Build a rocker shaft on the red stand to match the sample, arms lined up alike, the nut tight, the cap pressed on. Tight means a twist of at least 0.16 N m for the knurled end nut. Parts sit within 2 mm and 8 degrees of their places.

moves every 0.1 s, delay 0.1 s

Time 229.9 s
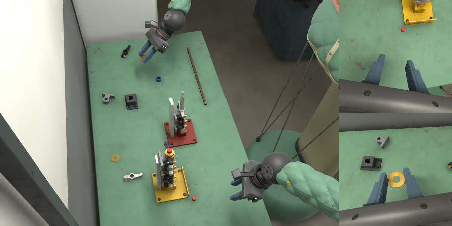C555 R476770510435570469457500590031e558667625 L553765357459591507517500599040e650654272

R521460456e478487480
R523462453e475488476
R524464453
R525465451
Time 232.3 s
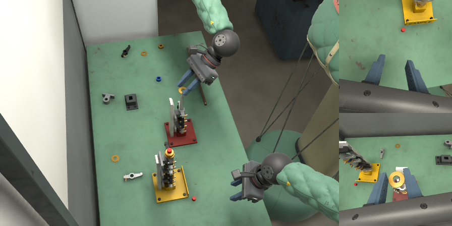C555 R513735438435570469457500590031e522661573 L553765357459591507517500599040e650654272

R501499502
hold
hold
R501504501
R501510501
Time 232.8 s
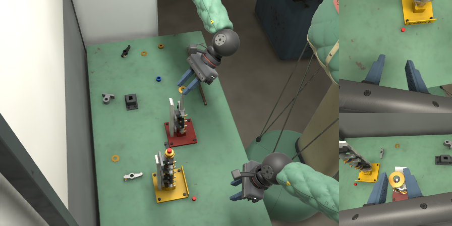C555 R513735438435570469457500590031e522662573 L553765357459591507517500599040e650654272

R500514501
R500514501
R501514501e499509496
R502515501e499509495
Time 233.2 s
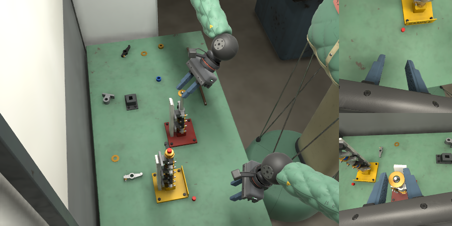C555 R513740438435570470457500590031e522665573 L553765357459591507517500599040e650654272

R501516501e499509494
R501518501e499511495
R501520501e500515496
R501522501e500516496
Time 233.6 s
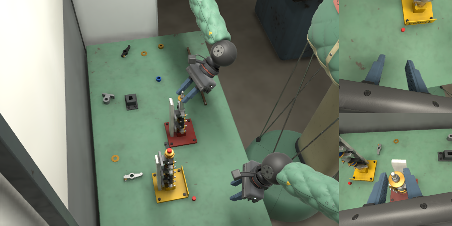C555 R513748438435570469457500590031e522670571 L553766357459591507517500599040e650654272

R501524502
R501523502
R502518501
R502513501
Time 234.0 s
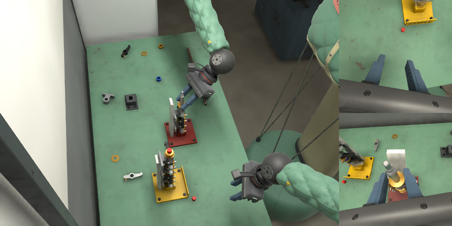C555 R513758438435570470457500590031e523676570 L553765357459591507517500599040e650654272

R501507501
R501504502500500500513
R501501501
hold
